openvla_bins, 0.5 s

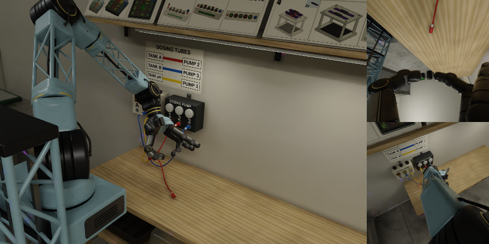R -59 140 1315, 32 93 -18, 89 -22 41, 27, tips 0 -27 158, 30 124 158, 0 24 160, -30 122 159. Base. Camera 1632, 5 -93 -37

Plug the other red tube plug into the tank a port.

135 215 172 129 135 128 46 128 128 128 128 128 128 128 128 128 128 128 128 128 128 128
